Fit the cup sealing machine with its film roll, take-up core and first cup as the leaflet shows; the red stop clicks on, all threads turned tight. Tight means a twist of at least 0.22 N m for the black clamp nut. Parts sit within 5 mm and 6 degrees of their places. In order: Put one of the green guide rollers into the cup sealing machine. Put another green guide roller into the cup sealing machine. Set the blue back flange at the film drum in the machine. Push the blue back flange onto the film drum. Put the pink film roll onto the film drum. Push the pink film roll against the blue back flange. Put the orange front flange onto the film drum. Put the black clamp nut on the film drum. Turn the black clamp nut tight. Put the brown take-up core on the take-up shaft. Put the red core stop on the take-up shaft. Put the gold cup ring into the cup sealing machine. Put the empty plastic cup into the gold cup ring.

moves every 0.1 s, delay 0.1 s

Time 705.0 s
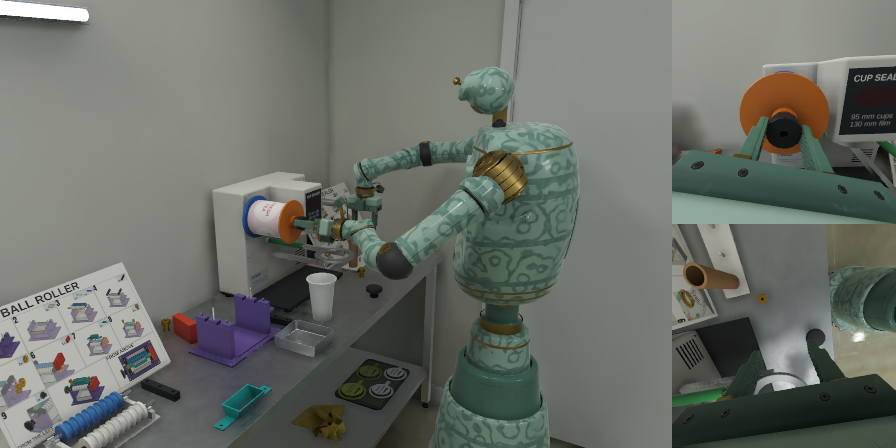C517 R522644698500600499587500451062e581580739 L467618645412500548545536582043e533615549

L501500501455501525500
L501499501455501525500e485475502
L501499501455500525500
L501499501455500525500e487474505
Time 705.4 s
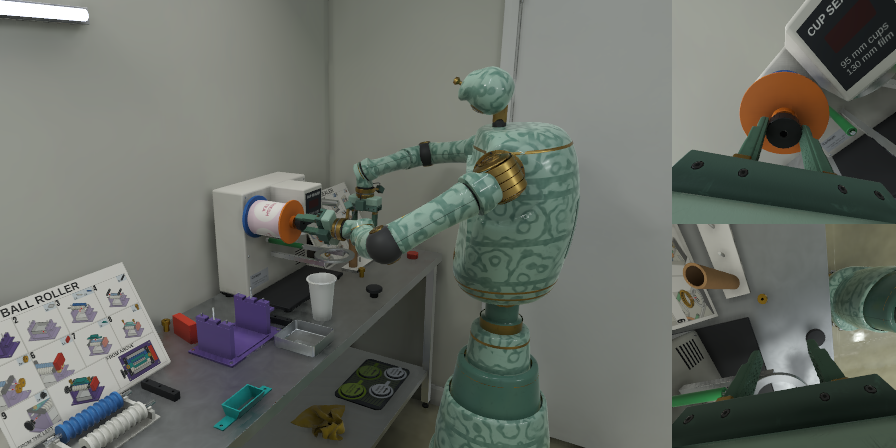C517 R522644698500600499587500451062e581580739 L467618645412500548520591537043e526604549

L501499501455501525500
L501499501455501525500e488473508
L501499501456500525500
L501499500455500525500e491474511
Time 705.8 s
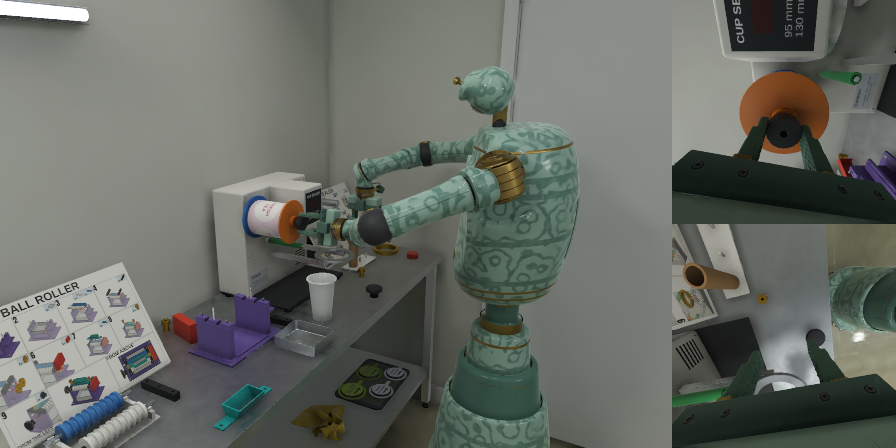C517 R522644698500600499587500451062e581580739 L467618645412500548484595472043e521594551

L500499500455500525500
L500499500455500525500e493473514
L500499500459500523500
L500499500474500515500
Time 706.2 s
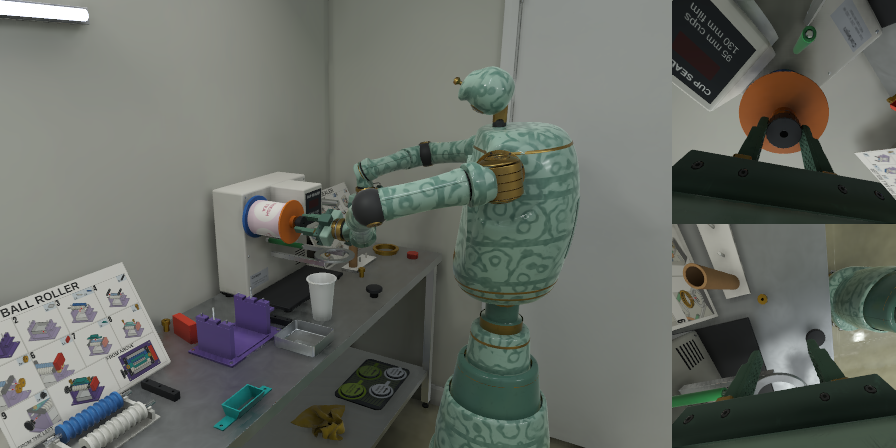C517 R522644698500600499587500451062e581580739 L467618645412500548457547423043e518583556

L500499500490500505500
hold
hold
L500499500501500500517
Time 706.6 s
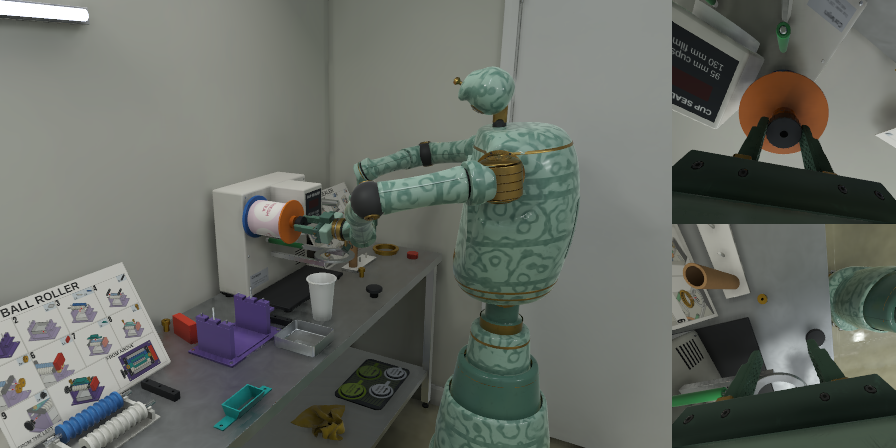C517 R522644698500600499587500451062e581580739 L467618645412500548454531417043e517579558

hold
hold
hold
L501500500503500498500
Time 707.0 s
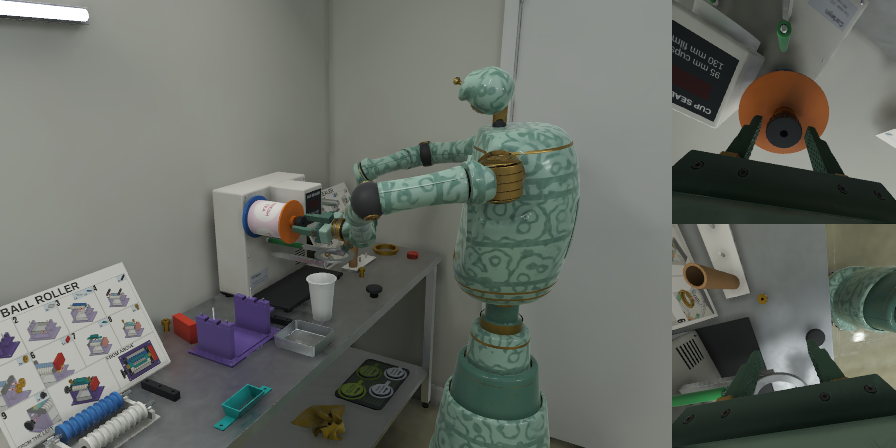C517 R522644698500600499587500451062e581580739 L467618645412500548454531417060e517580558

L501500500518500490500e502509495
L501500500535500480500
L501500500543500476500e506525487
L501499500545500475500
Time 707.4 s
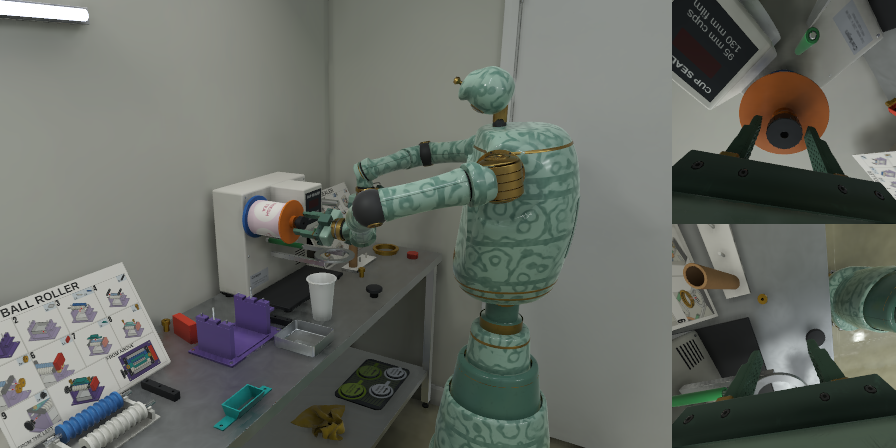C517 R522644698500600499587500451062e581579739 L467618645412500548464565433060e518584556

L501499500545500475500e508525489
L501499500545500475500
L501499499545500475500e509523492
L501500499544500475500
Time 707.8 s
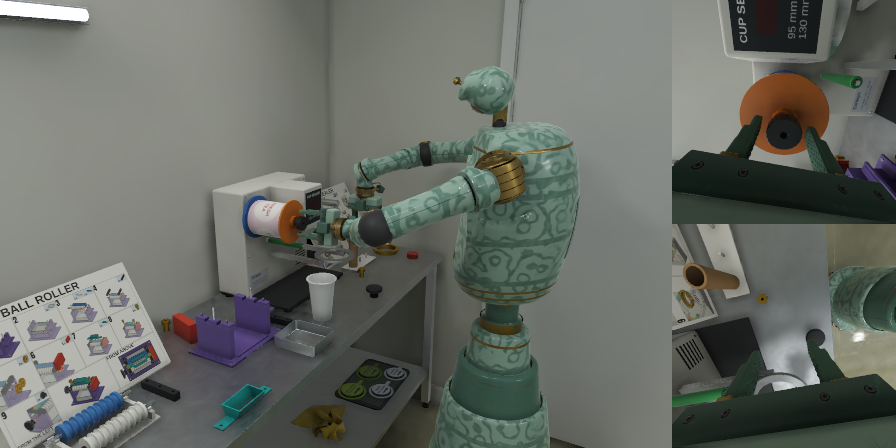C517 R522644698500600499587500451062e581580739 L467618645412500548495600491060e522595551

L501500500545500475500
L500500500545500475500e513523496
L500499500545500475500
L501499500544500475500
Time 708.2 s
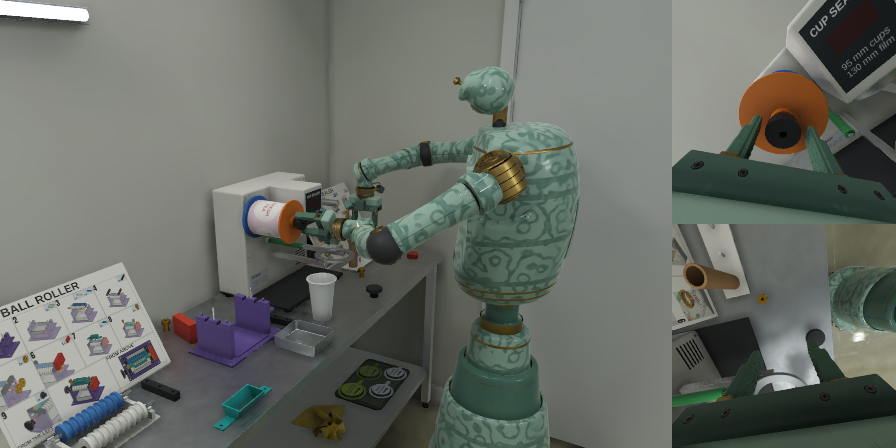C517 R522644698500600499587500451062e581580740 L467618645412500548530579553060e527605549

L501500499545500475500e515523499
L501499499545500475500
L501499500545500475500
L501500500545500475500e519523505
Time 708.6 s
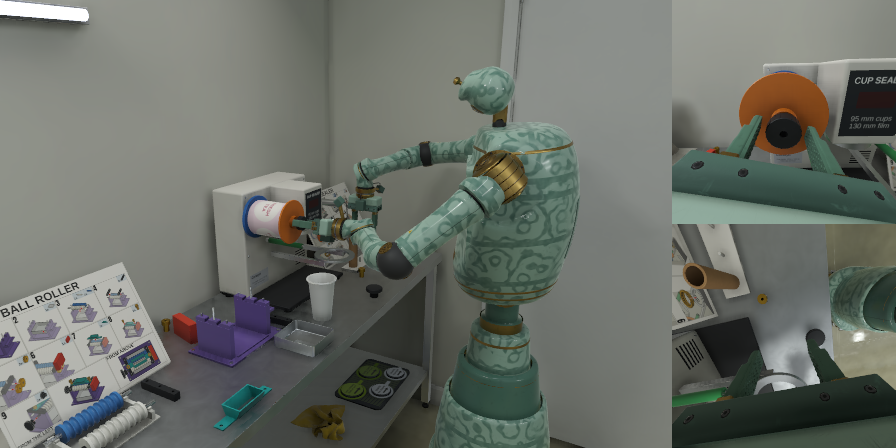C517 R522644698500600499587500451062e581580739 L467618645413501548548515586060e533615549

L500500500545500476500
L500499500545500475500e521521508
L501500499544500475500
L501499499544500475500e523520512
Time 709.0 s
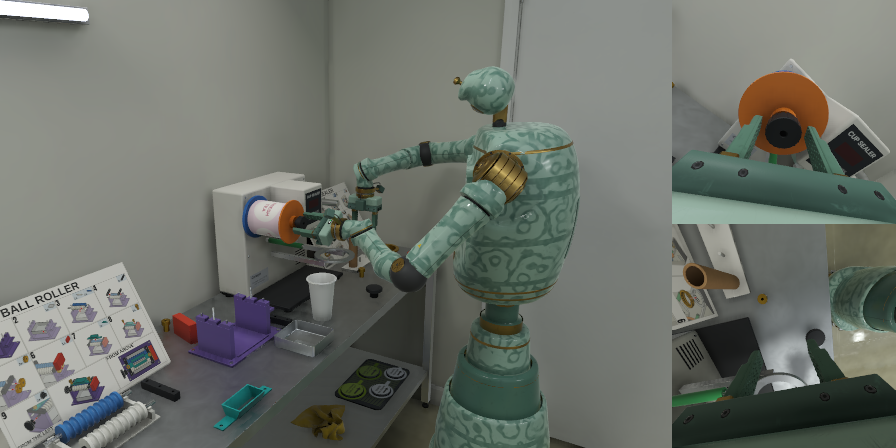C517 R522644698500600499587500451062e581580739 L467618645413500549540443572060e542624552

L501499500545500475500
L500499500542500477500e523517516
L500500499526499486500
L500499499510499495500
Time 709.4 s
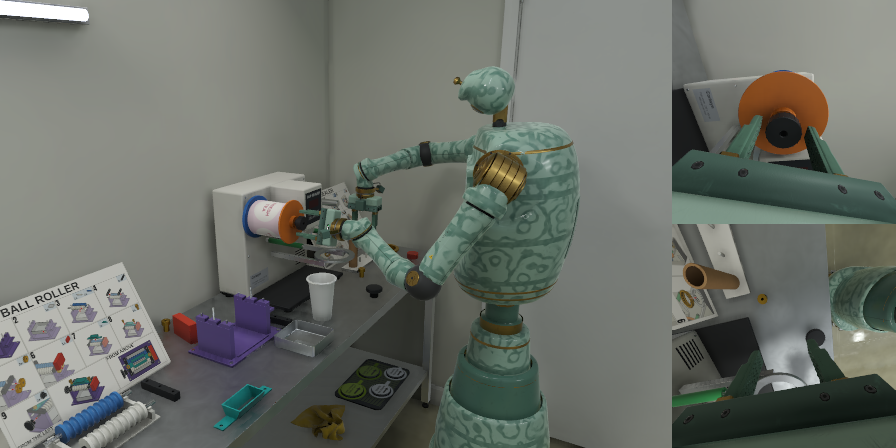C517 R522644698500600499587500451062e581580739 L467618645413500549513403522060e552633558

hold
L501500500499500500480
L501500500
hold
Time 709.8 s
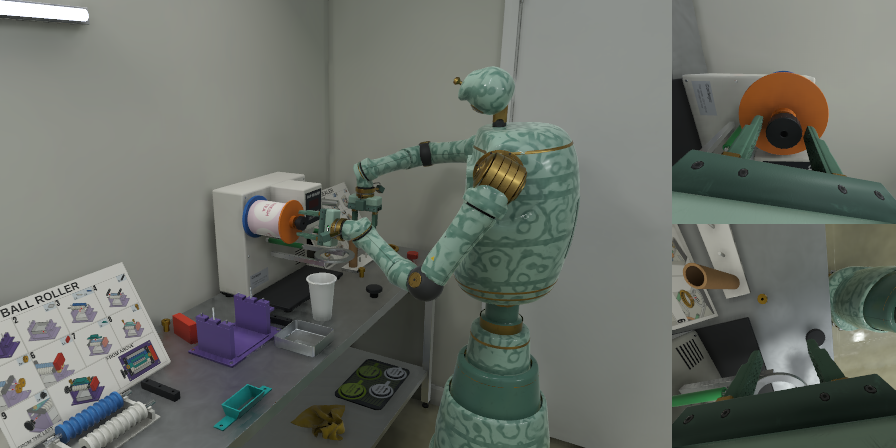C517 R522644698500600499587500451062e581580739 L467619645412500548510402519044e553634559

hold
L500499500497500502500
L500499500482500511496
L501499500465500520500e478485485
L501499500457501525500
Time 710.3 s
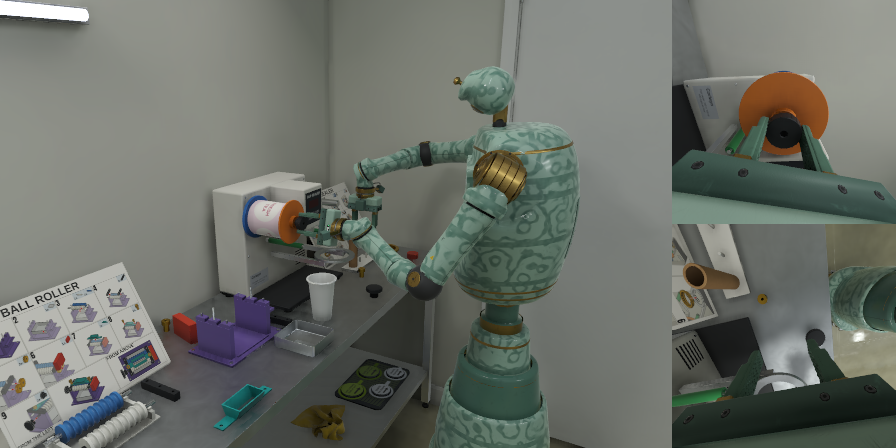C517 R522644698500600499587500451062e581580739 L467618645412500548516406529043e552633558

L501499501455501526500
L501499501455500526500e475477488
L501499501455500525500
L501499501455501525500
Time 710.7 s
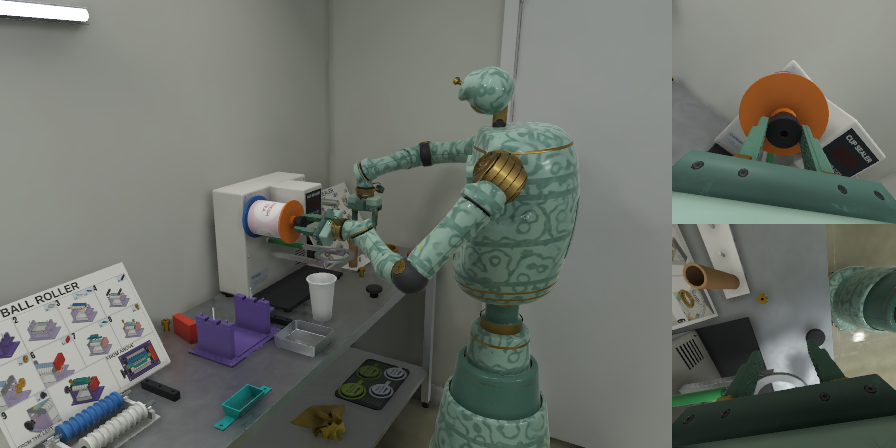C517 R522644698500600499587500451062e581580739 L467618645412500548543453577043e541624551

L501499501455501525500e480476494
L501499501455501526500
L501499501455501526500e481475498
L501499501456501525500
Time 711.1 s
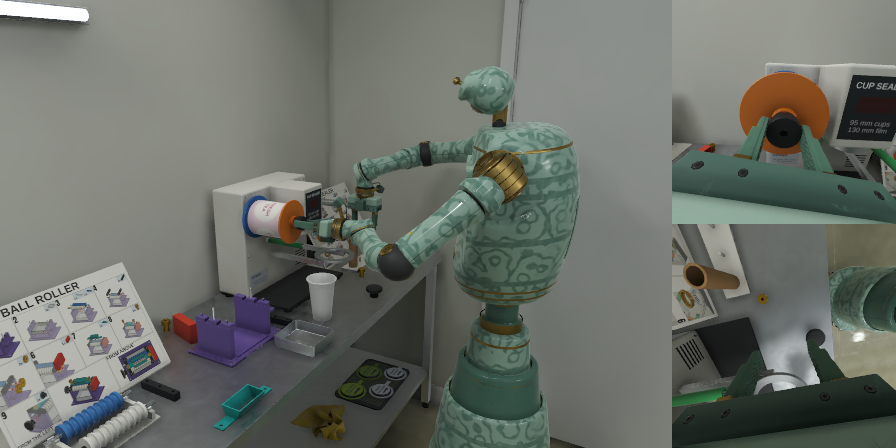C517 R522644698500600499587500451062e581580739 L467618645412500548546528584043e533615549

L501499501455500525500e483474501
L501499501455500525500
L501499501455501525500
L501499501455501525500e487473505
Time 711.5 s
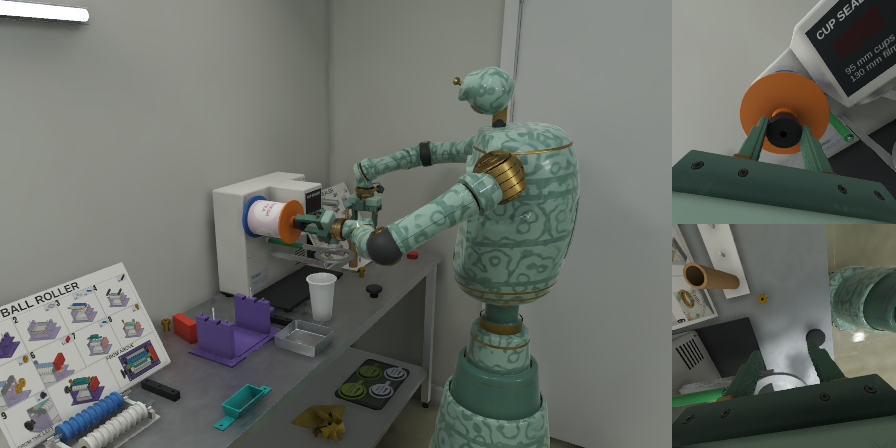C517 R522644698500600499587500451062e581580740 L467618645412500548524586545043e526604549

L501499501455500525500
L501499501455500525500e489473508
L501499501455500525500
L500499501455500525500e491473511
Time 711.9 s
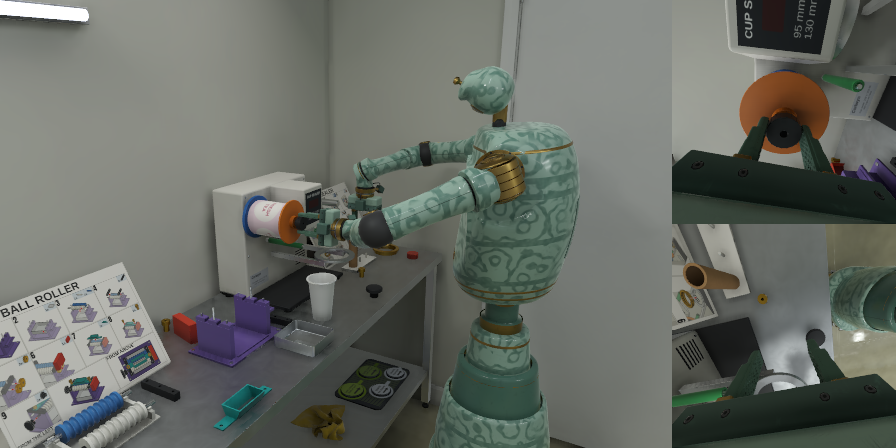C517 R522644698500600499587500451062e581580739 L467618645412500548489597481043e521594551

L500499500455500525500
L500500500455500525500e493473513
L500499500458500523500
L500499500473500514500
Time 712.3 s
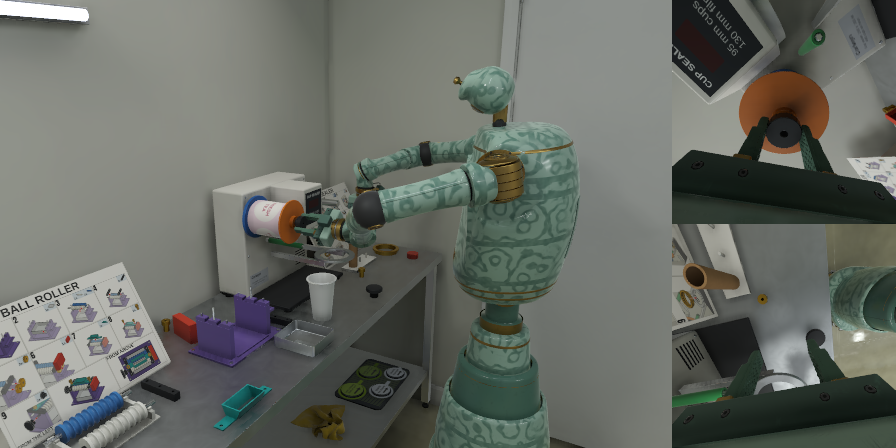C517 R522644698500600499587500451062e581580739 L467618645412499548460555427043e518583556

L500499500490500505500
hold
hold
L500499500500500500517
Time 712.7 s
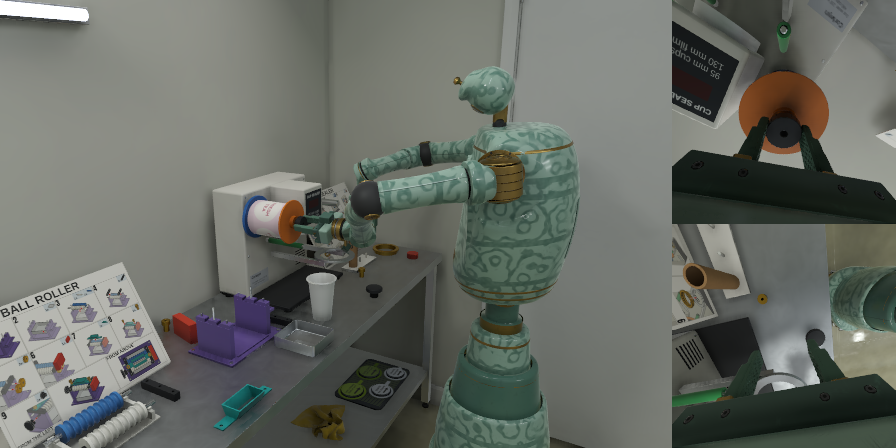C517 R522644698500600499587500451062e581580739 L467618645412500548454531417043e517579558

hold
hold
hold
L501500500510500495500
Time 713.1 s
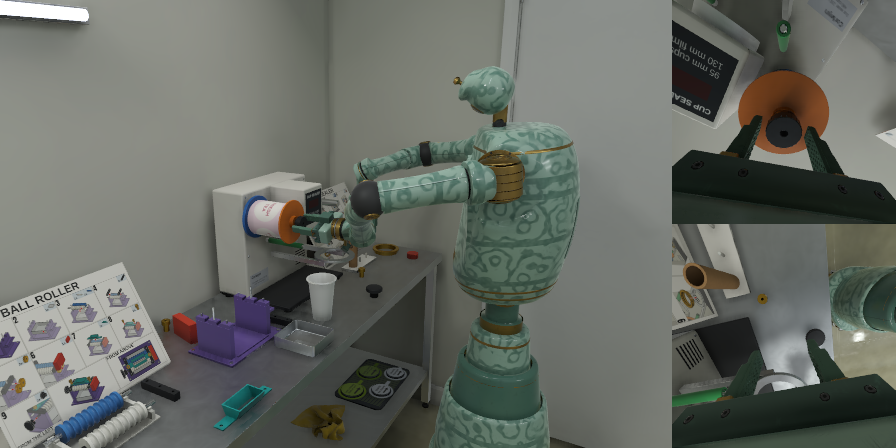C517 R522644698500600499587500451062e581580739 L467618645412500548454531417060e517579558

L501500500528500485500e503515492
L501500500540500477500
L501499500544500475500
L501499500545500475500e507525488
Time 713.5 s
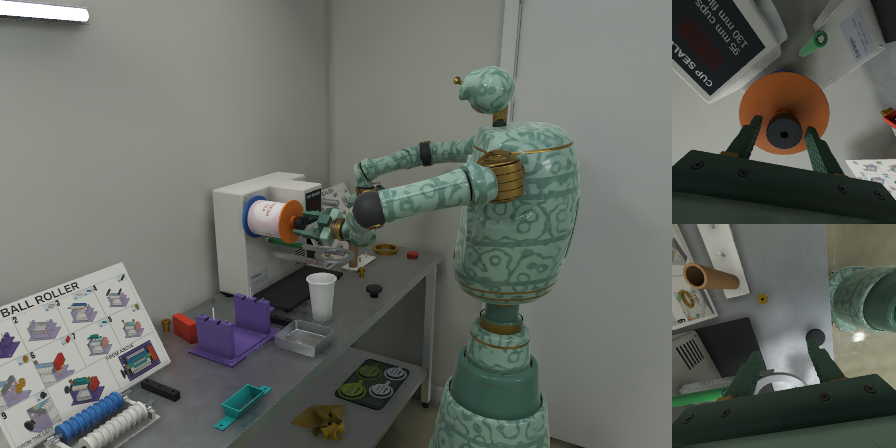C517 R522644698500600499587500451062e581579739 L467618646412500548467572439060e518585555

L501499500545500475500
L501500500545500475500e509524491
L501500499545500475500
L501499500545500475500
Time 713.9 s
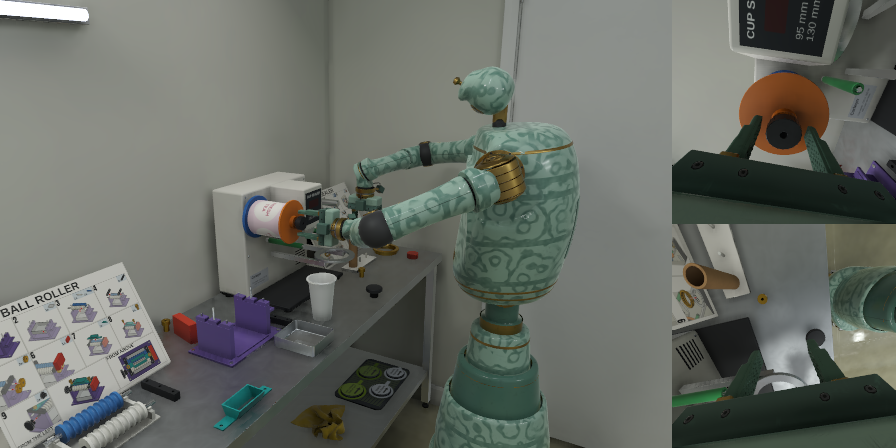C517 R522644698500600499587500451062e581580739 L467618646412500548500600499060e522595551

L500499500545500475500e512523495
L500500500545500475500
L500500499545500475500e513522497
L501500499545500475500
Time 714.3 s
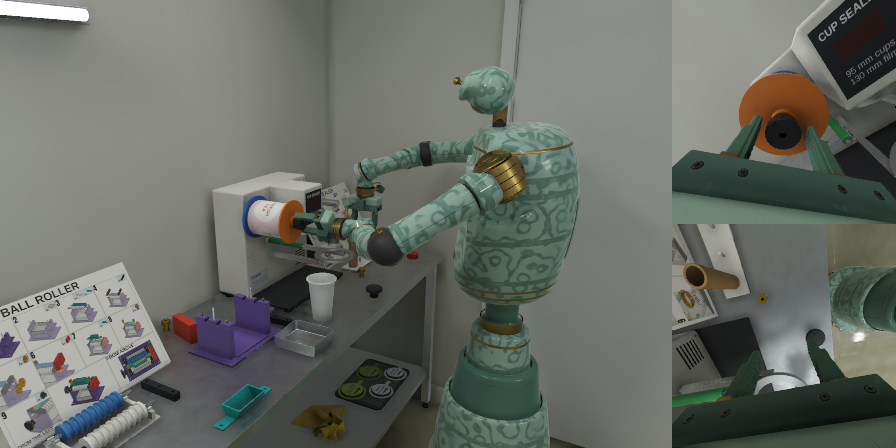C517 R522644698500600499587500451062e581580739 L467618646412500548533573560060e527606549

L501499500545500475500
L501499500545500475500e517522502
L501499500544500475500
L501499499545500475500
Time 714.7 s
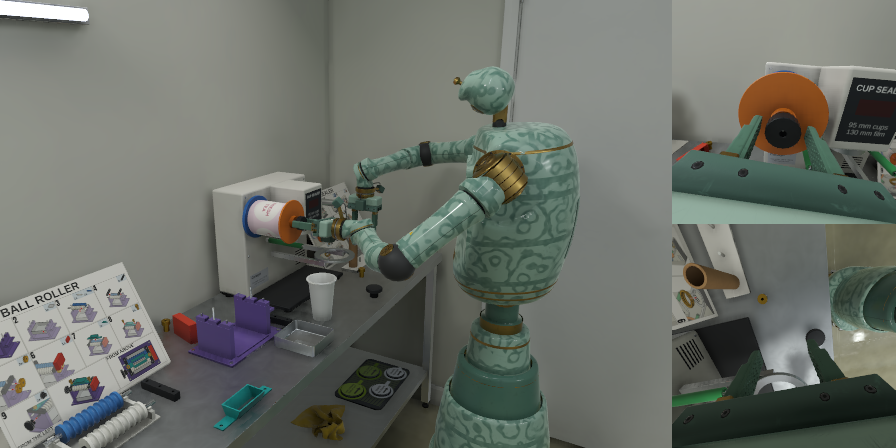C517 R522644698500600499587500451062e581580739 L467618645412500548548505587060e534616549

L501500500545500475500e520523506
L500500499545500476500
L500499500545500476500e522520511
L501499499544500475500
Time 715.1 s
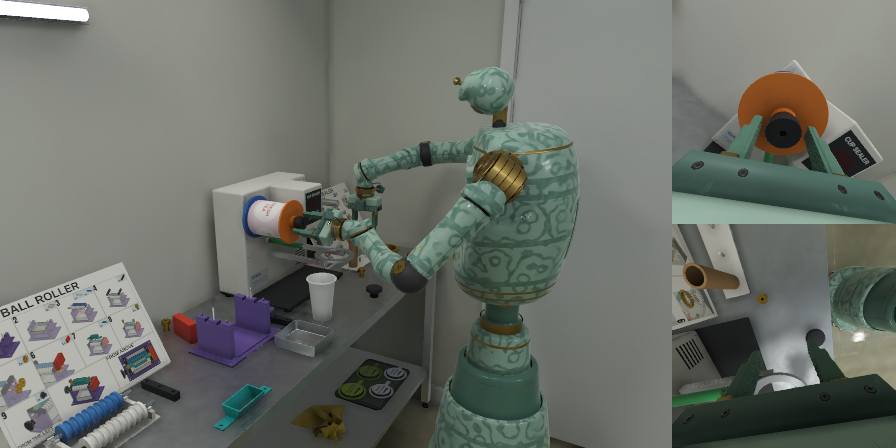C517 R522644698500600499587500451062e581580740 L467619645413500549537435566060e542625552

L501499499544500475500
L500500499535500480500e521515514
L500500500517500491500
hold
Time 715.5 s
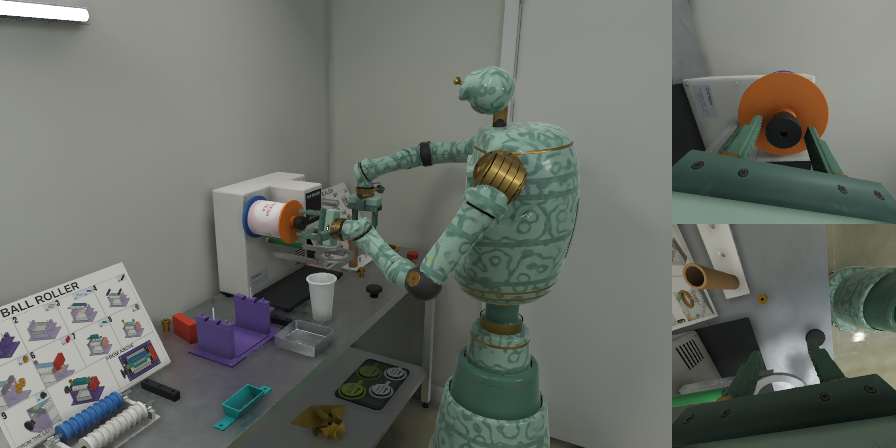C517 R522644698500600499587500451062e581580739 L467618645413500549511403520060e552633558

hold
L501499500500500500481
hold
hold
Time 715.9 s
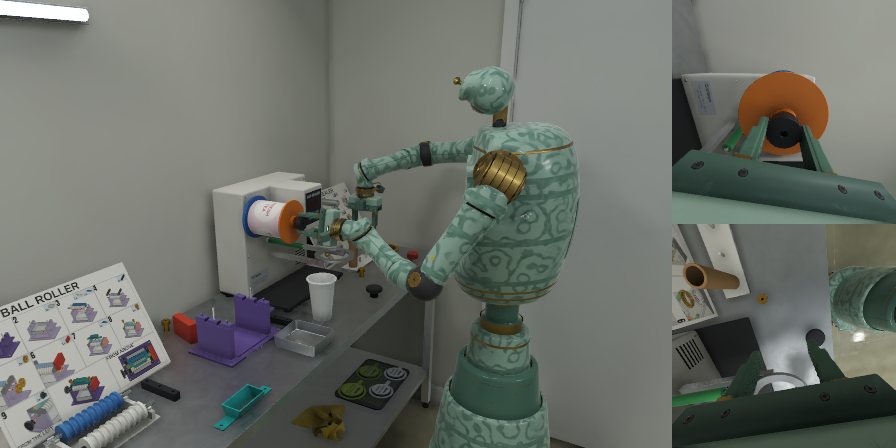C517 R522644698500600499587500451062e581580739 L467618645413500549511402519043e553633559

L500499500500500500496
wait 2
L500499500490500506500
L501499500472500516500e483488488
L501499500459500523500
L501499500456500525500e474479485
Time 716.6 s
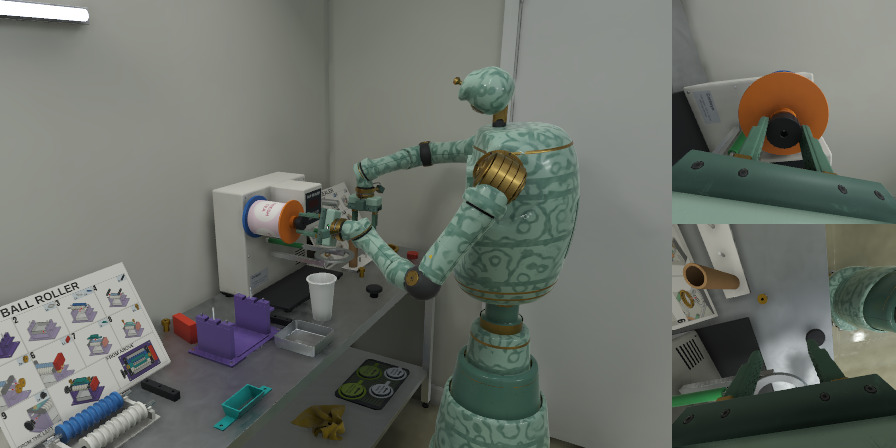C517 R522644698500600499587500451062e581580739 L467618645413500549520409536043e550631556

L501499501455500526500
L501499501455500526500e476477489
L501499501455500525500
L501499501455500525500e478476493
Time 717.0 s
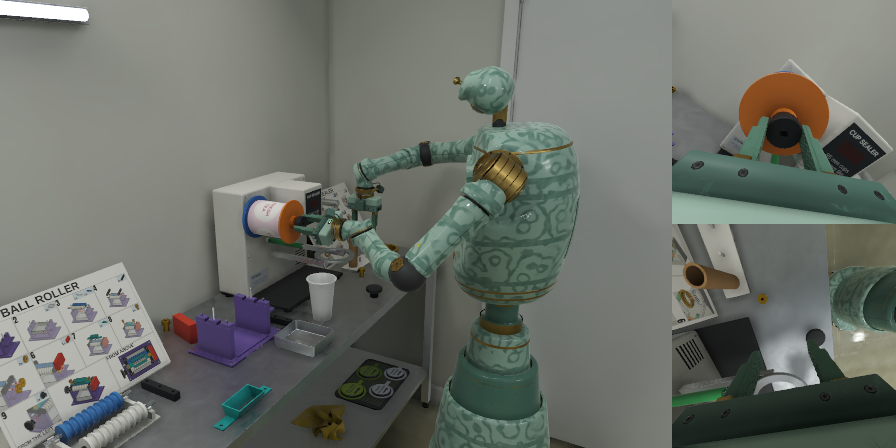C517 R522644698500600499587500451062e581580739 L467618645412500548545462581043e540623551

L501499501455500525500
L501499501455501526500
L501499501456501525500e483475499
L501499501455501525500
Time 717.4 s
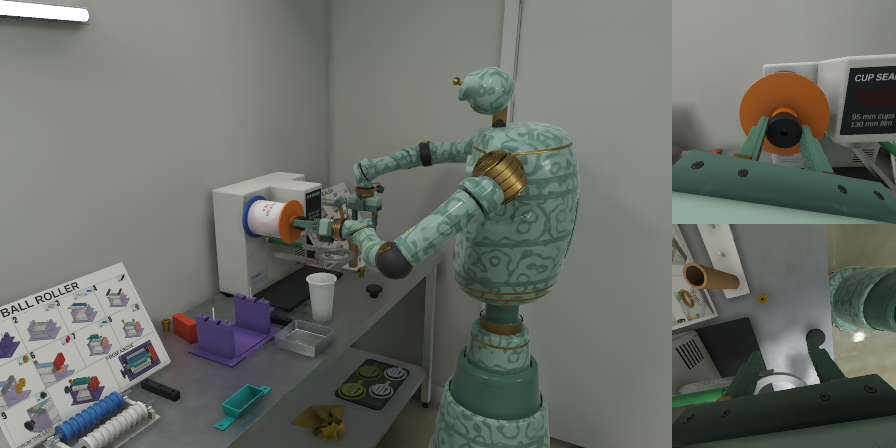C517 R522644698500600499587500451062e581580740 L467618645412500548545536582043e532613549

L501499501455500525500e484474502
L501499501455500525500
L501499501455501525500e486474506
L501499501455501525500
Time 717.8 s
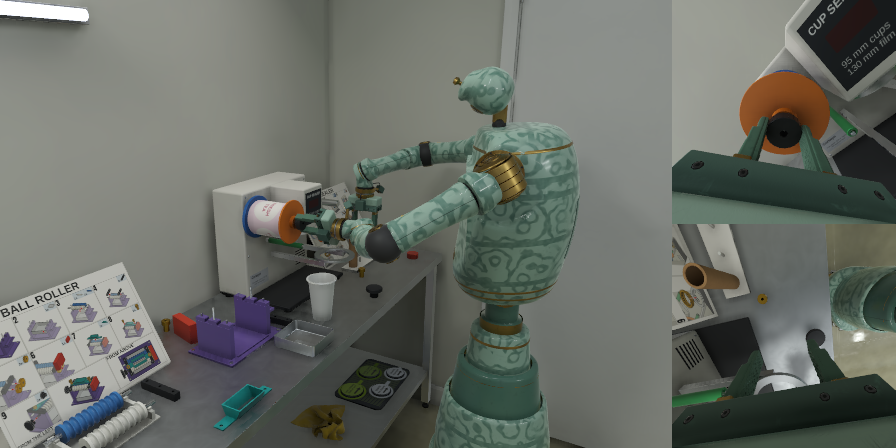C517 R522644698500600499587500451062e581580739 L467618645412500548520591537043e525603549

L501499501455501525500e489474508
L501499501456500525500
L501499501455500525500e490473511
L501499501455500525500
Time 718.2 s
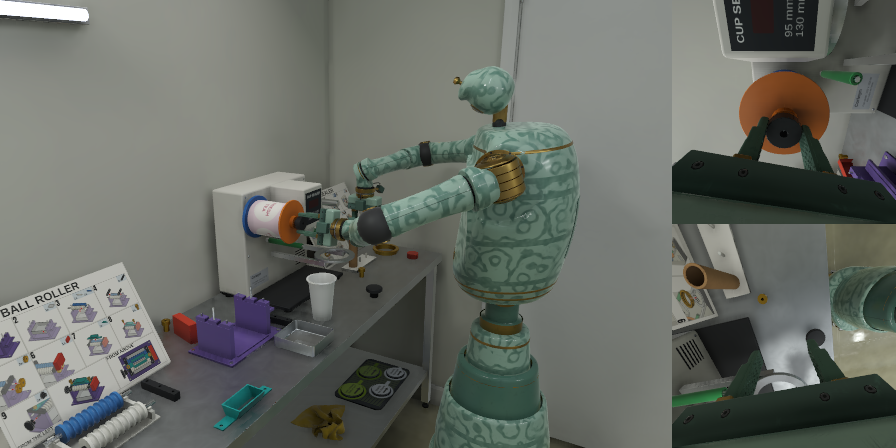C517 R522644698500600499587500451062e581580739 L467618645412500548480592465043e520590553

L500499500455500525500
L500499500455500525500e494473515
L500499500465500519500
L500499500483500509500
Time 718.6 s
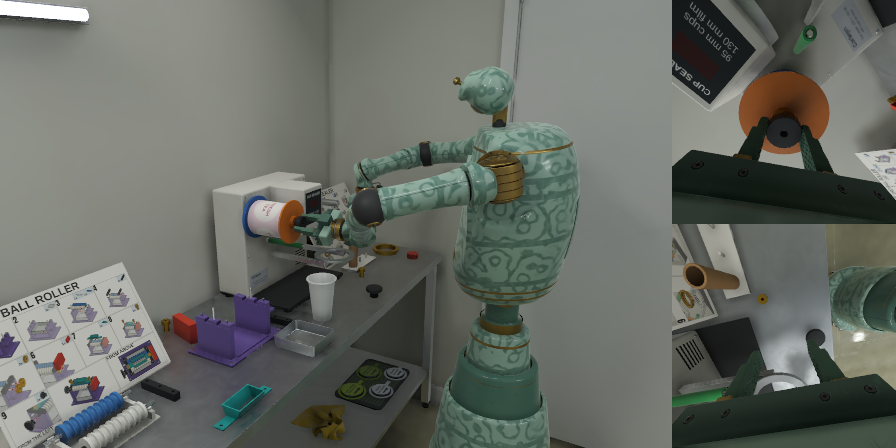C517 R522644698500600499587500451062e581580739 L467618645412500548457547423043e517581557

L500499500496500502500
hold
hold
L500499500500500500517
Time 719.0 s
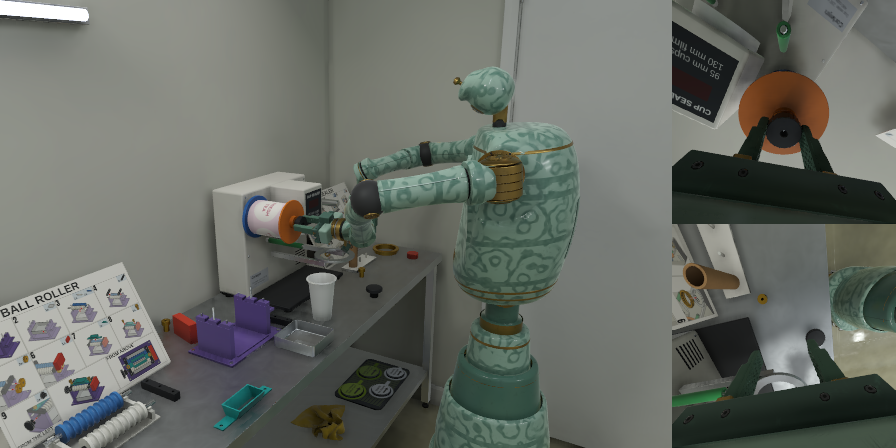C517 R522644698500600499587500451062e581580739 L467618645412500548454531417043e517579559

hold
hold
hold
L501500500510500494500
L501500500528500485500e503516492
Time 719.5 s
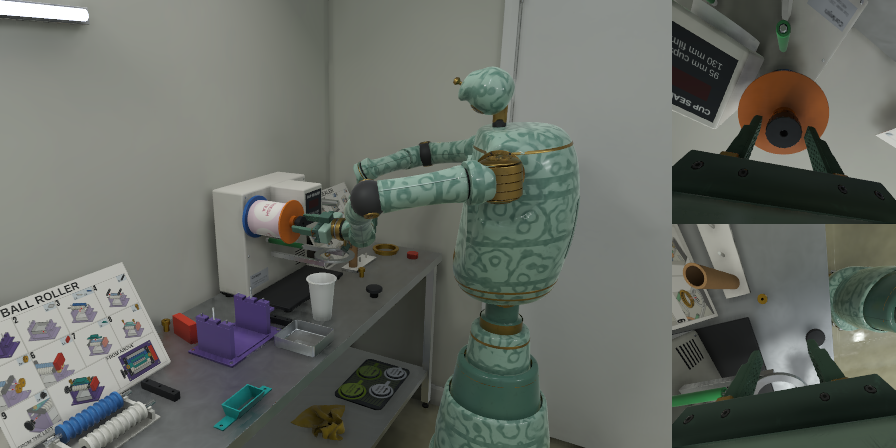C517 R522644698500600499587500451062e581580739 L467618645412500548454531417060e517579559

L501500500540500477500
L501500500544500475500
L501500500545500475500e507525489
L501499499545500475500
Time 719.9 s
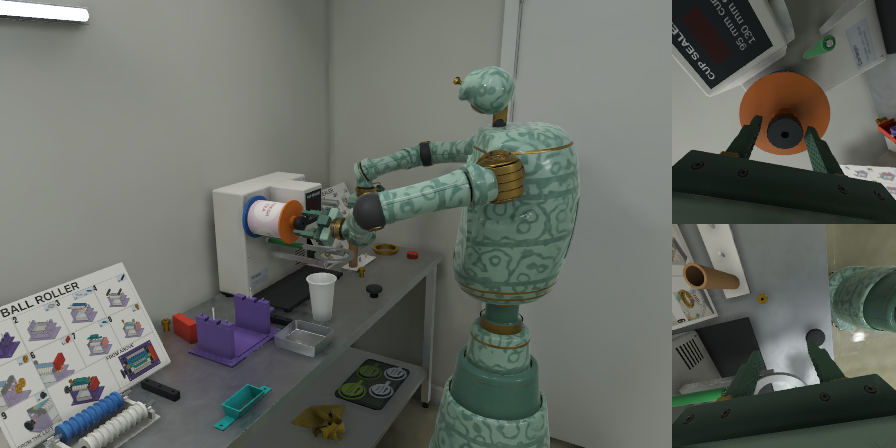C517 R522644698500600499587500451062e581580739 L467618646412501548470578445060e519587554

L501499500545500475500
L501500500545500475500e510525493
L501500500545500475500
L500499500544500475500
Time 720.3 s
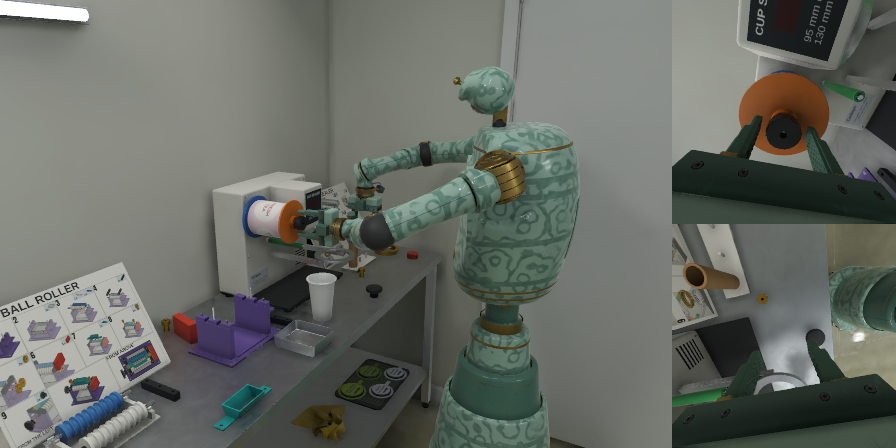C517 R522644698500600499587500451062e581580740 L467618646412500548509598516060e524600550

L500499499545500475500e513523496
L501499499545500475500
L501500500545500475500e515522499
L501500500544500475500
